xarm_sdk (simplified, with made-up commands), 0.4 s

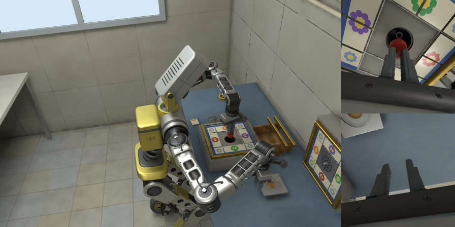R 352 -398 162, 0 0 -100, -5 -100 0, 28. L 366 -11 134, 0 0 -100, -98 -22 0, 11. Base. Camera -69 -1103 1161, 8 79 -61, 98 -16 -8
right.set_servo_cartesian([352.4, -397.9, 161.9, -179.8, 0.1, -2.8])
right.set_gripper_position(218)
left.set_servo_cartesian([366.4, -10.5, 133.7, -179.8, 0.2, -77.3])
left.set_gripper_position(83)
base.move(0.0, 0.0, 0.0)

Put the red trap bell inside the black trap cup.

right.set_servo_cartesian([352.4, -397.6, 162.0, -179.8, 0.1, -2.8])
left.set_servo_cartesian([365.5, -14.1, 125.9, -179.8, 0.0, -77.6])
left.set_gripper_position(0)
